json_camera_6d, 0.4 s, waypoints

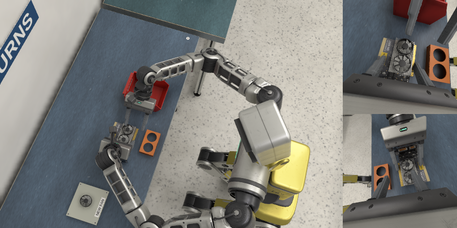R -144 42 1391, -25 88 40, -95 -30 6, 58. L -197 106 1423, 14 -24 96, 95 29 -6, 75. Base. Camera 1377, 6 -39 -92
{"right": {"position": [-0.144, 0.042, 1.391], "rotation": [-0.169, 0.363, -0.916, -0.953, -0.297, 0.058], "gripper": 0.058}, "left": {"position": [-0.197, 0.106, 1.423], "rotation": [0.266, -0.925, -0.273, 0.954, 0.293, -0.061], "gripper": 0.075}, "base": [0.000, 0.000, 0.000]}

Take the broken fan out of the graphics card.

{"right": {"position": [-0.173, 0.034, 1.398], "rotation": [-0.173, 0.372, -0.912, -0.953, -0.297, 0.060], "gripper": 0.058}, "left": {"position": [-0.197, 0.119, 1.447], "rotation": [0.268, -0.935, -0.233, 0.955, 0.290, -0.067], "gripper": 0.075}, "base": [0.000, 0.000, 0.000]}
